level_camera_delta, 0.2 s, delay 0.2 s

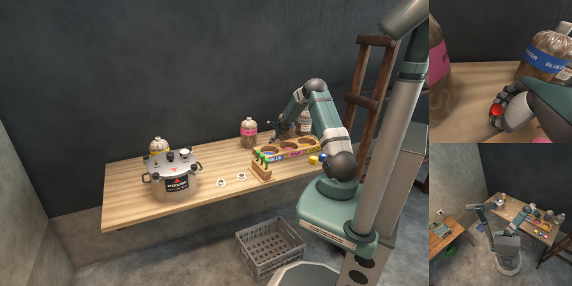R 339 737 1387, -40 91 5, 43 14 89, 21, tips 15 28 124, 24 64 126, 6 64 125. Base. Camera 762, -2 46 89, 100 4 0

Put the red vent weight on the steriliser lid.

R510471497500501500485t501515496i498492498m500494498 B500500500
